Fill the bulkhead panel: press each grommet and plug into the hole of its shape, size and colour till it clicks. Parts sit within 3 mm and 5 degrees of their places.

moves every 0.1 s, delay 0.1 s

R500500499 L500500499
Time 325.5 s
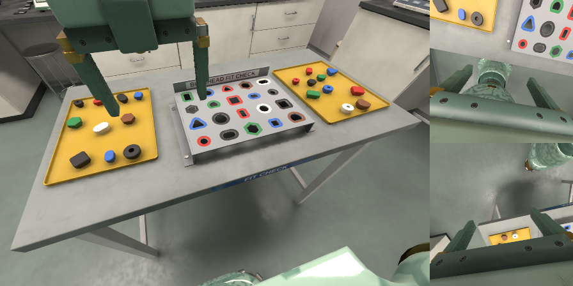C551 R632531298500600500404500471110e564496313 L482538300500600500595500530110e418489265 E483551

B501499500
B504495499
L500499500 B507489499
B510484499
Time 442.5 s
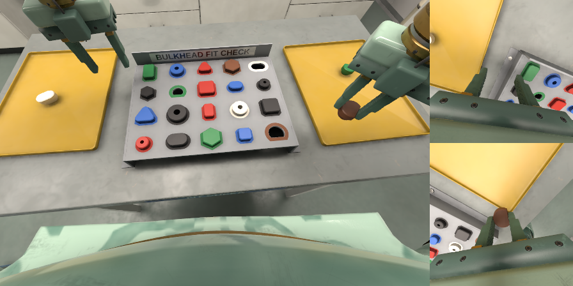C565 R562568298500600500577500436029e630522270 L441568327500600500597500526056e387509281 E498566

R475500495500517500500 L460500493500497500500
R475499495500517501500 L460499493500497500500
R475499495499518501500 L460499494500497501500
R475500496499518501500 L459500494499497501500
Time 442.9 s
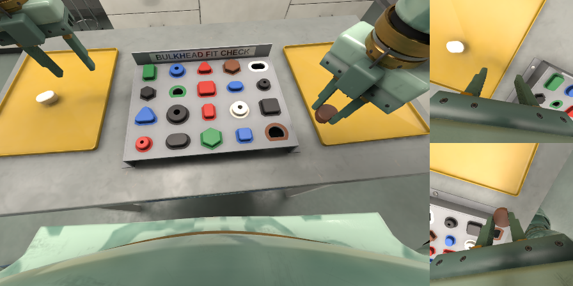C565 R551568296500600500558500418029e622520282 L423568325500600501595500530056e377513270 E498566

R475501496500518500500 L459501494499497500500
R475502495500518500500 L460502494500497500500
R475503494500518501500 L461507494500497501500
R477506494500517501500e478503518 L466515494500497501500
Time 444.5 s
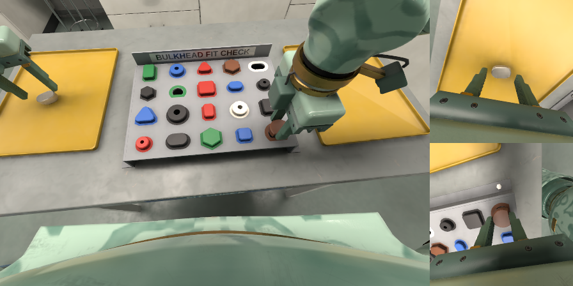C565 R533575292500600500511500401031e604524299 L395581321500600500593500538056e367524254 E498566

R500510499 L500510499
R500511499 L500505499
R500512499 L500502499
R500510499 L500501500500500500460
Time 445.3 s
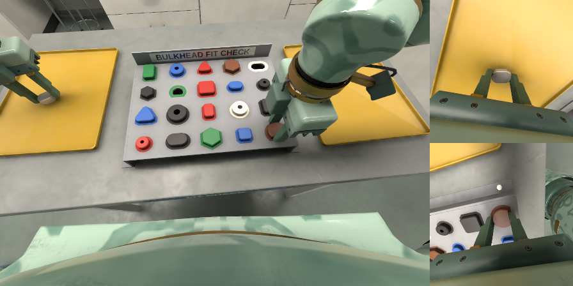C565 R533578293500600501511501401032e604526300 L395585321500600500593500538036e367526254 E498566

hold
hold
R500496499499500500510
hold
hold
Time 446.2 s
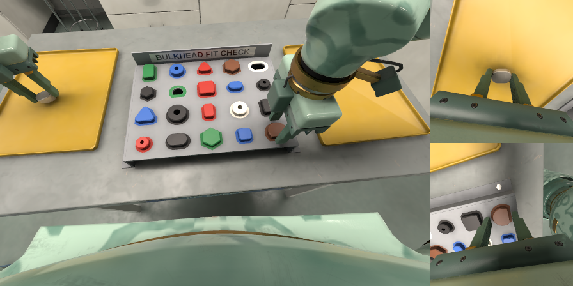C565 R533576292500600500511500401042e604526299 L396583321500600500593500538036e367525254 E498566

R513484510500502500500 L514463501500502500500
R519488516500503500500 L527465504500503500500
R522493518500504500500 L540475506500505501500
R523497519500505500500 L548486507500505501500
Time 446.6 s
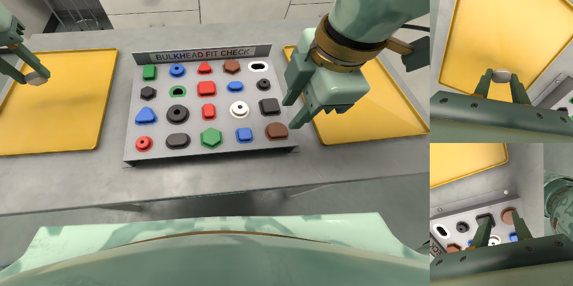C565 R539570298500600500507500400042e609522295 L405569322500600500594500534036e369520257 E498566

R523499519500505500500 L552494507500505500500e519484529
R523500519500505499500 L553499506500505499500e521486529
R523500520501505499500 L553500506500505499500e525486530
R523499520501505500500 L553500507500505499500
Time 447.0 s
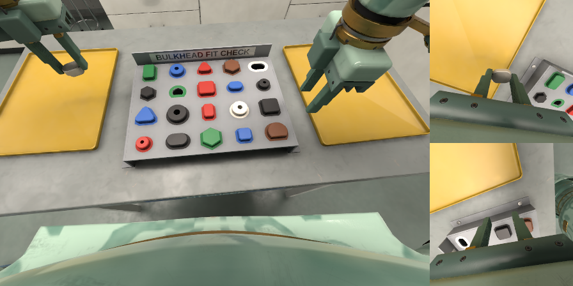C565 R549569307500600499499499400042e617522288 L428567325499600500596501527036e377513270 E498566

R523499519500505500500 L553500508500505499500
R522499519500505500500 L553500507501506499500
R523500519501504499500 L553499507501505499500
R523500519501504499500 L554499507500505499500
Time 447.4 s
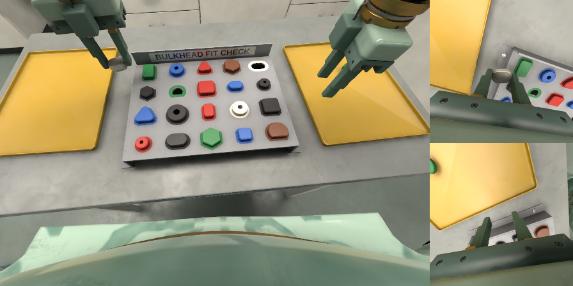C565 R559569315500600499492499400042e622523283 L451566328499600500598501519036e391507284 E498566

R523499519500505500500 L554500508500505500500
R523499519500505500500 L553500508501505500500
R522500519501505500500e503498495 L553500508501505499500
R522499519501505500500e502497496 L553500508501505499500
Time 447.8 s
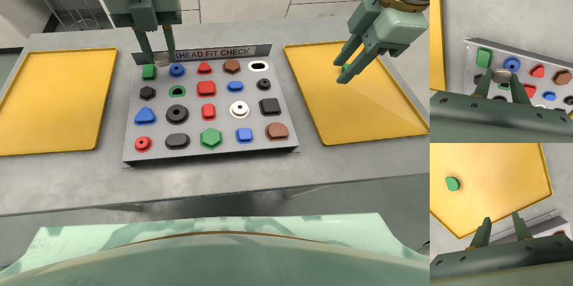C565 R569569324500600499485499401042e625523279 L475566332499600500599501511036e410505295 E498566

R523499519500505499500 L553499508501505499500
R523500519500505499500 L554499508501506499500
R523500519501505500500 L553500508501506499500
R522501519501505500500 L553500508501505499500
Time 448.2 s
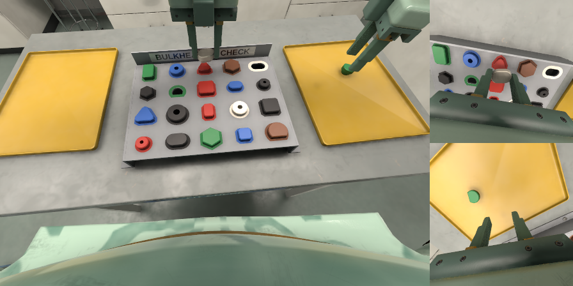C565 R579569333500600499477499403042e625522278 L499566335499600500600501503036e432506302 E498566

R522503518500505500500 L554500508501505500500
R521508517500505500500 L550502508501505500500
R519514516501505500500 L545507507501505499500e549522496
R513517512501504499500 L532510505501505499500e535525497
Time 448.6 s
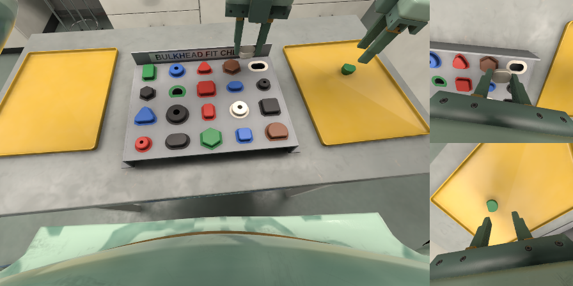C565 R589572341499600499470499405042e625523279 L521567338499600500600501495036e456510302 E498566

R506517506501503499500 L516512503e519516498
R502512502500502500500 L506510502501502500500
R500504500500501500500
hold
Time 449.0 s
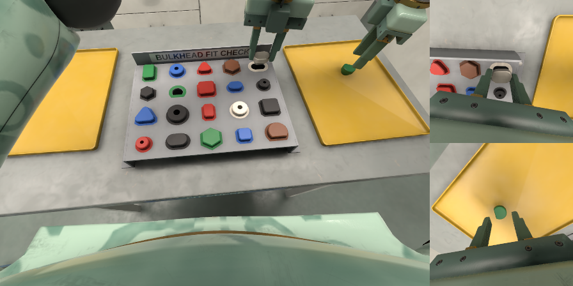C565 R592579344500600499466499406042e625526280 L529572339499600500600501490037e467518301 E498566

hold
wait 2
R500499499
L499500500
hold
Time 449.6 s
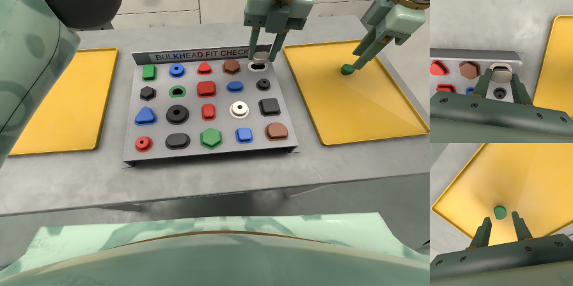C565 R592579344500600499466499406042e625527280 L529572340499600501600501490040e467518301 E498566

hold
hold
R500504500 L499503500
R500509501 L499507500500501500500
R500512501 L499509500
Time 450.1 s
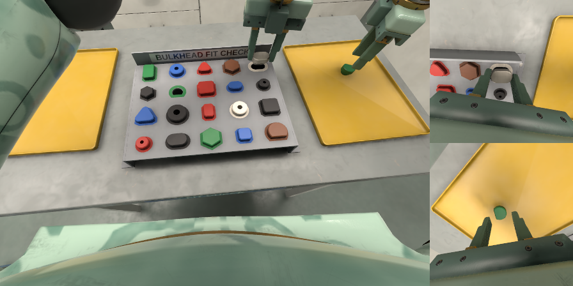C565 R592580344500600499466499406042e625527280 L528573340499600501600501490040e467519301 E498566

R500513500 L499508499
R500511499 L500509499
R500508499 L500512500
R500505501 L500514501
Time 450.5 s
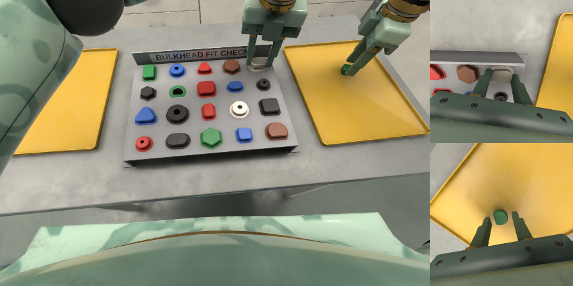C565 R592585344500600499466499406042e625529281 L528577340500600501599501489040e466521302 E498566

R500502501500501500460 L499513501
R500501501500501500460 L499510501500500500500
R500501501500500500474 L500506501
L500502501
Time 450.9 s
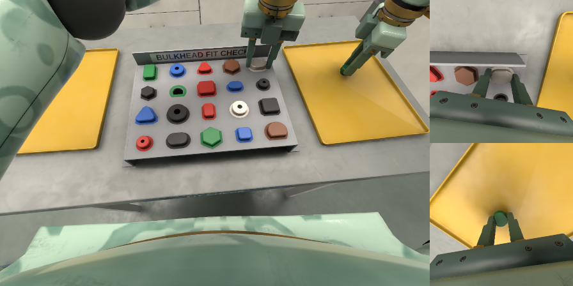C565 R592586345500600500465500406024e625530281 L528578340500600501599500489040e466522303 E498566

L500499501
L500498501
hold
L500498501500499500500
